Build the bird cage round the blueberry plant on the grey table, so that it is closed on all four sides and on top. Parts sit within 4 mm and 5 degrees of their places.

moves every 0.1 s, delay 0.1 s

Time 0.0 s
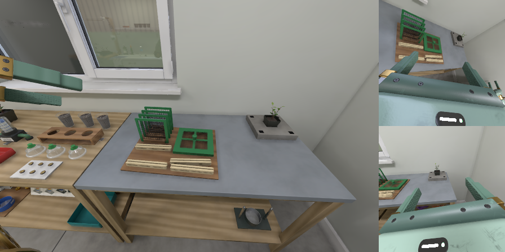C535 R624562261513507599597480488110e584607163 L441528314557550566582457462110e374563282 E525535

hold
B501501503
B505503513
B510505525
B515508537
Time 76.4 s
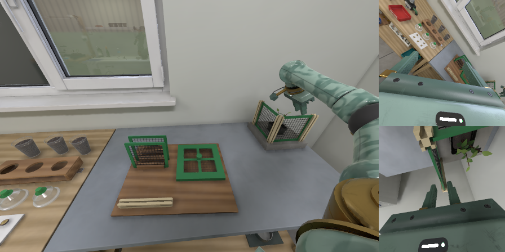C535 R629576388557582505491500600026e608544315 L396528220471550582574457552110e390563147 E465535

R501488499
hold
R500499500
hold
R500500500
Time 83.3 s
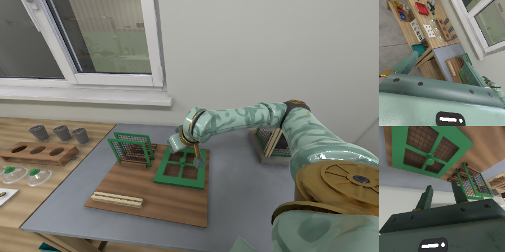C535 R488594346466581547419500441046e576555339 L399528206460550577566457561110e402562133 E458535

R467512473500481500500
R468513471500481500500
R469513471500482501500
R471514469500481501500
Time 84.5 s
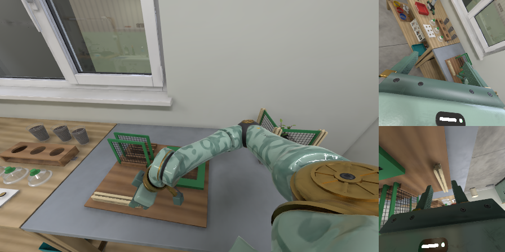C535 R456613308442581510484500401046e550573340 L399528206460550577566457561110e403563133 E458535

hold
hold
hold
R492507503
R485515506
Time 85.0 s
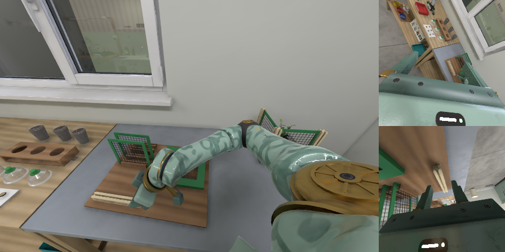C535 R455613309442581509485500401046e550573340 L399528206460550577566457561110e403563133 E458535

R488521505
R495524502
R499523500
R500519500
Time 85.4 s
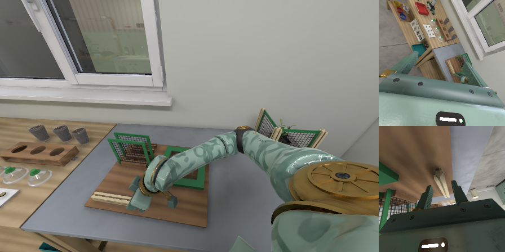C535 R451623310442581509485500401046e547578338 L399528206460550577566457561110e403563133 E458535

R500510500
hold
hold
R501500499500500500460
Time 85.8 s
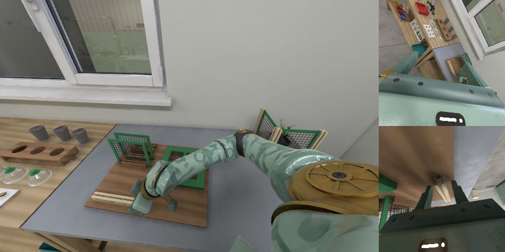C535 R451627310442581509485500401046e548580337 L399528206460550577566457561110e403563133 E458535

R500500500500500500460
R500499500500500500469
hold
hold
hold
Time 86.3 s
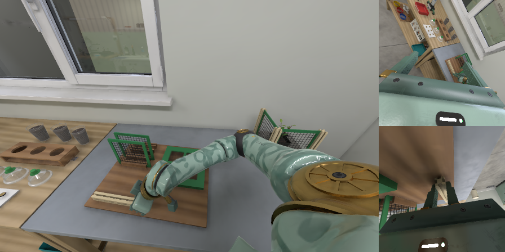C535 R451627310442581509485500401021e548580337 L399528206460550577566457561110e403563133 E458535

R501488500
R501475500500499500500
R505464502502497497500
R511458504505495494500
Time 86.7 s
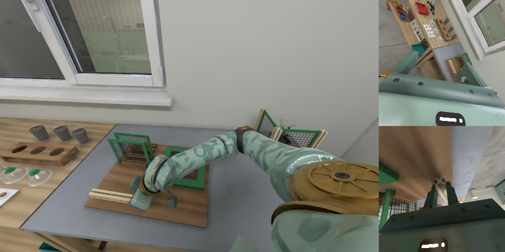C535 R451620310443581509486501401021e547578338 L399528206460550577566457561110e403563133 E458535

R519456509506493493500
R527457513507492492500
R534460516507492490500
R538463517507492490500
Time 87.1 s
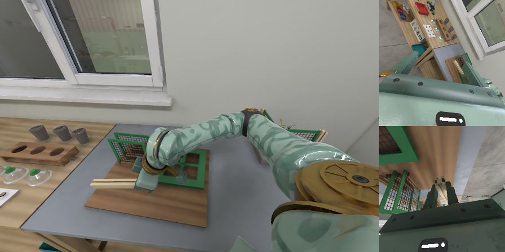C535 R461601315451586511497512401021e550563343 L399528206460550577566457561110e403563133 E458535

R540466518507491491500
R542469519507491491500
R543470520507492490500
R544472521507492490500
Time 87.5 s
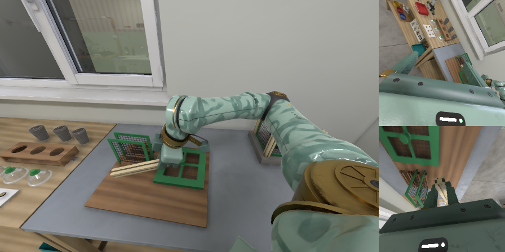C535 R476588322460591514511520403021e563550344 L399528206460550577566457561110e403563133 E458535

R545473521507492490500
R545474522508492490500
R545475522508492491500
R546476522507492491500
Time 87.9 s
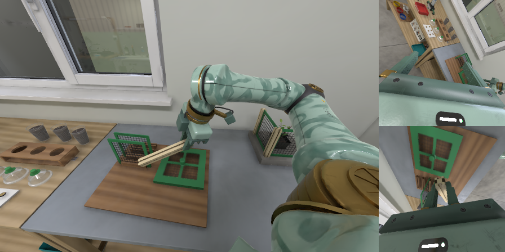C535 R498574332473594521529529409021e579542338 L399528206460550577566457561110e403563133 E458535

R547477522507492490500
R547477523507492490500
R547478523507492491500
R548479523508492491500
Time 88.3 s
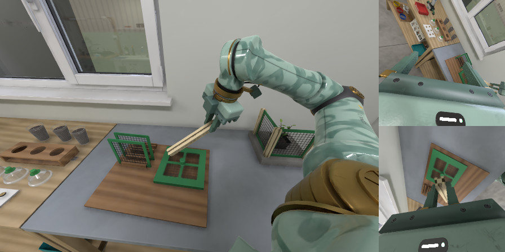C535 R516566340482594527542533416021e593540330 L399528206460550577566457561110e403563133 E458535

R548479523508492490500
R548480523507492490500
R548481524507492491500
R548481524508492491500
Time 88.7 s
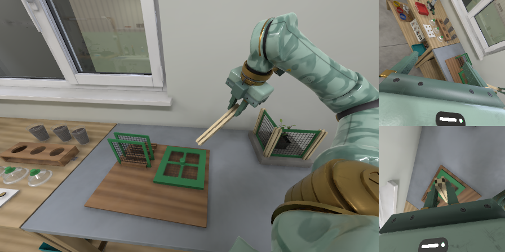C535 R539555351492593537559534427021e604541320 L399528206460550577566457561110e403563133 E458535

R549481524508492490500
R549482524508492490500
R549483524508492491500e515501477
R549484524508493491500e514498477
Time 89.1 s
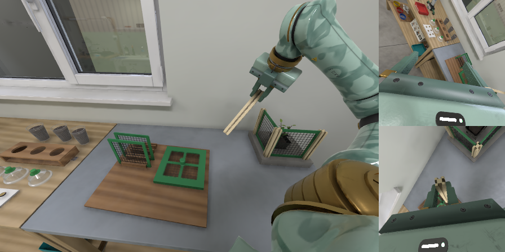C535 R560548362499588547573533440021e611543311 L399528206460550577566457561110e403563133 E458535

R550483524508492490500e510503483
R550484525508492490500
R550485525508492491500
R550486524508492491500
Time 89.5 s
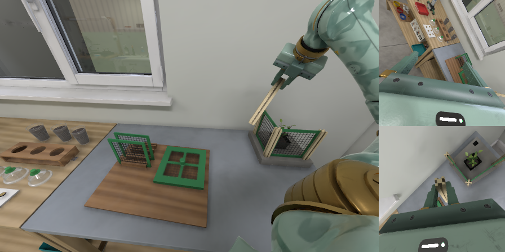C535 R582541372504583556584528453021e616545304 L399528206460550577566457561110e402563133 E458535

R550487524508492490500e498515503
R550489524508492490500e496515507
R550490525508492490500
R550491525508492490500
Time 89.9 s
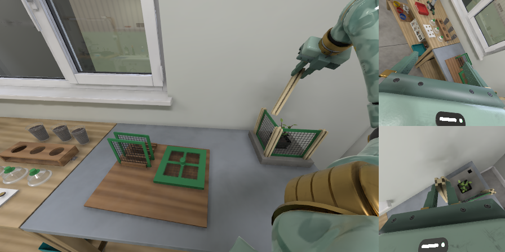C535 R601535381507576565591521465021e615550305 L399527206460550577566457561110e402562133 E458535

R551494524508493490500
R550498524508493490500
R548505523508492490500e496508504
R544515521508492491500
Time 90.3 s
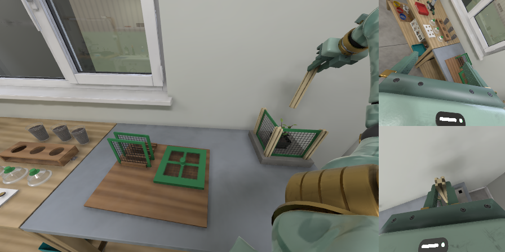C535 R625533393508566574598510481021e613553307 L399527206460550577566457561110e402562132 E458535

R533530516507494492500
R522544510505496494500
R511551504503498496500e503531480
R504554501501499498500e501530481
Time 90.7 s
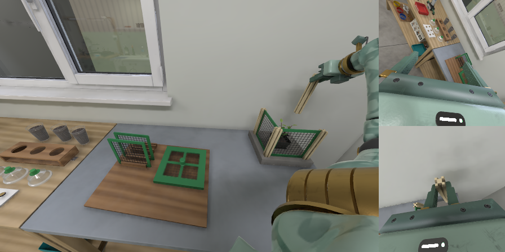C535 R637549400508559580599501489021e614560303 L399528206460550577566457561110e402563133 E458535

R501555501e502524478
R501553499e503518478
R500545498
R501534499
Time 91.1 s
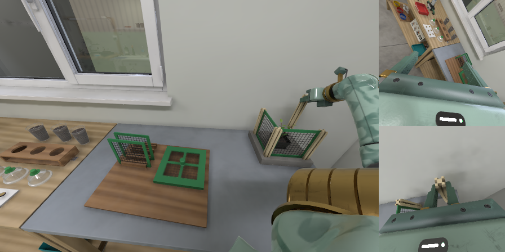C535 R637572400508558581599500490021e615572294 L399528206460550577566457561110e402563133 E458535

R500518500
R500505499
hold
hold
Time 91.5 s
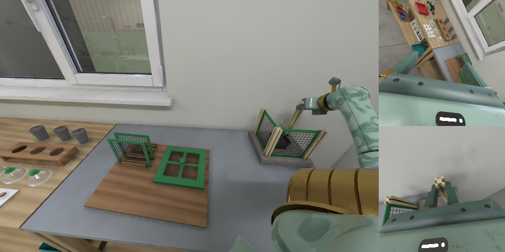C535 R637579400508559581600500490021e615575291 L399528206460550577566457561110e402563132 E458535

hold
hold
R501503502
R503507503
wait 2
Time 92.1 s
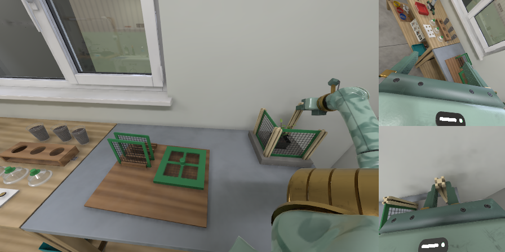C535 R638581401508559581600500490021e614575292 L399528206460550577566457561110e402563133 E458535

hold
hold
R500500500
hold
R500500500
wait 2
R500506499499499500500
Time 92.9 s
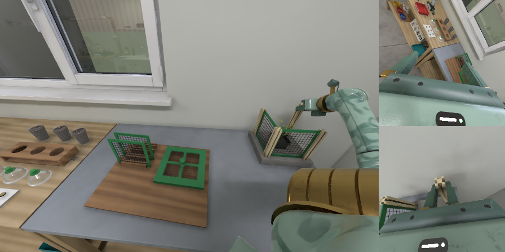C535 R638581401508559581600500490021e614575292 L399528206460550577566457561110e402563133 E458535

R500511499
R500513499
R500513499
R500514499
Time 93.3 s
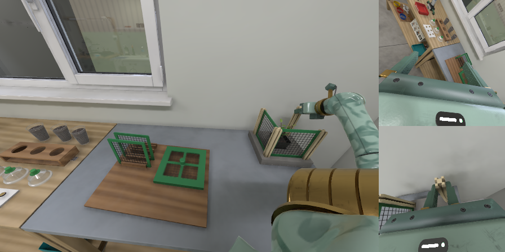C535 R638586401507559580600500491021e614576291 L399528206460550577566457561110e402563133 E458535

R500512500e501500496
R500507500e502498496
R500502499
hold
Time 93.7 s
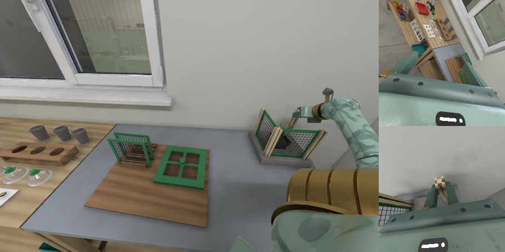C535 R638590401508559581600500491021e614577290 L399528206460550577566457561110e403563133 E458535

R501502500
R501502500499500500523
hold
hold
hold
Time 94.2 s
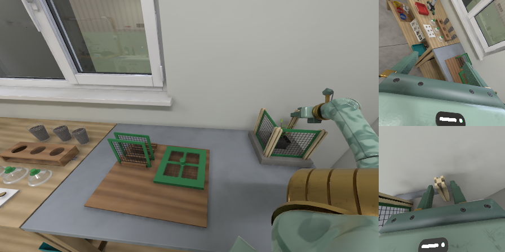C535 R638590400508559580600499491044e615577289 L399528206460550577566457561110e402563133 E458535

hold
hold
hold
hold
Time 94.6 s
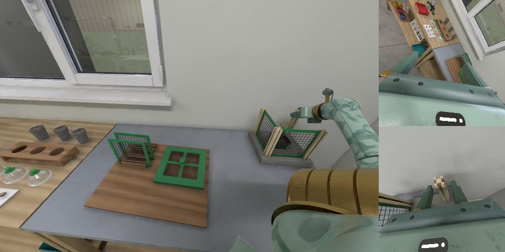C535 R638590401508559580600499491044e615576289 L399528206460550577566457561110e402563133 E458535

R500485500
R497472500500499500500
R482467499500496500500e503490504
R466469499500492500497
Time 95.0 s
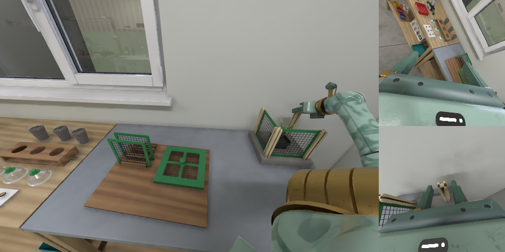C535 R637583400506559580600499492044e616574290 L399528206460550577566457561110e402563133 E458535

R454478498499490499500
R446488498499488499497e502496499
R443493497499488499500e500499501
R443495497499488500500e500498502
